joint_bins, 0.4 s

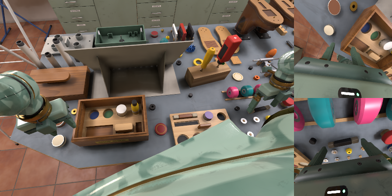R joints 20 102 -70 97 117 -58 18, 165 -590 33, -27 6 -96, -19 -98 -1, 108. L joints 78 43 -89 122 107 -107 114, 373 158 122, -2 1 -100, 2 -100 -1, 51. Torso joints 350. Base. Head -25 60. Camera 123 -28 570, 46 -21 -86, -42 -91 0

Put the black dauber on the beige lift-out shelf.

127 126 126 127 124 133 128 250 128 128 128 128 128 128 128 118 128 128 128 128 128 128
